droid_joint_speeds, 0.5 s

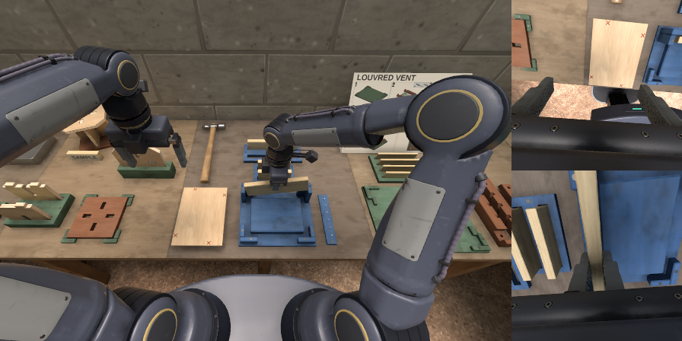R joints -11 38 16 103 -35 55 -41, 435 -61 107, 0 -1 -100, -100 0 0, 15. L joints -10 4 1 101 -20 80 15, 380 233 286, 0 0 -100, 0 -100 0, 110. Torso joints 516. Base. Head 0 53. Camera 45 2 701, 60 0 -80, 0 -100 0

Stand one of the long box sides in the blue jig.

[0.00, 0.14, -0.07, 0.03, -0.09, -0.17, 0.06, 1.00, 0.00, 0.00, 0.00, -0.01, 0.00, 0.00, 0.00, 0.00, -0.001, 0.000, 0.000, 0.000, 0.00, 0.00]
